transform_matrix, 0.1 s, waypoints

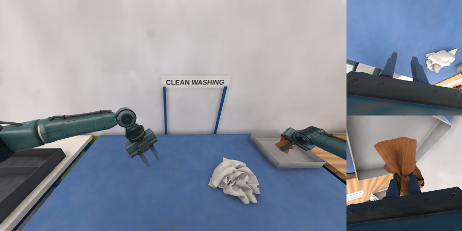R 605 -647 931, 59 -45 -67, 75 61 25, 17. L 437 85 979, -10 -37 -92, 53 -81 26, 33. Base. Head 0 30. Camera 120 0 1374, 87 0 -50, 0 -100 0
right matrix: -0.296 0.747 0.595 0.605 0.649 0.615 -0.449 -0.647 -0.701 0.253 -0.667 0.931; gripper: 0.017
left matrix: 0.842 0.531 -0.099 0.437 0.464 -0.806 -0.368 0.085 -0.275 0.264 -0.925 0.979; gripper: 0.033
base: 0.000 0.000 0.000
head: 0.000 0.525

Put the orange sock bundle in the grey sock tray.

right matrix: -0.296 0.748 0.595 0.609 0.649 0.614 -0.449 -0.650 -0.701 0.253 -0.667 0.909; gripper: 0.015
left matrix: 0.844 0.527 -0.098 0.438 0.461 -0.807 -0.368 0.086 -0.273 0.266 -0.925 0.979
head: -0.001 0.528
